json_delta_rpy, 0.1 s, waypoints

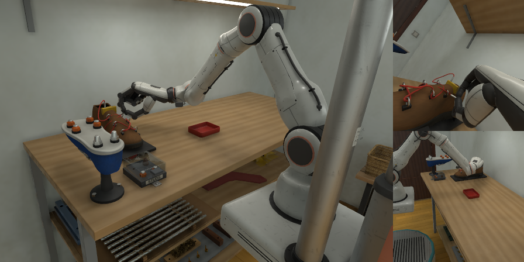R 742 234 100, 34 63 -70, 46 54 71, 0, tips 24 55 155, 26 75 157, 9 64 88, -14 61 79, -32 59 72. Base. Camera -253 597 445, 75 -55 -37, -58 -82 4

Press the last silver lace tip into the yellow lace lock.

{"arm": {"position": {"x": 8.4, "y": -10.2, "z": -0.4}, "rotation": {"roll": -0.2, "pitch": 1.4, "yaw": -5.2}, "thumb": {"thumb_x": 1.0, "thumb_y": 6.1, "thumb_z": -3.0}, "index": {"index_x": 1.2, "index_y": -7.0, "index_z": -4.1}, "middle": {"middle_x": -0.1, "middle_y": -0.3, "middle_z": 0.8}, "ring": {"ring_x": 0.4, "ring_y": -0.6, "ring_z": 1.0}, "little": {"little_x": 0.6, "little_y": -0.1, "little_z": 0.0}}, "base": {"forward": 0.0, "left": 0.2, "turn_left": 0.0}}
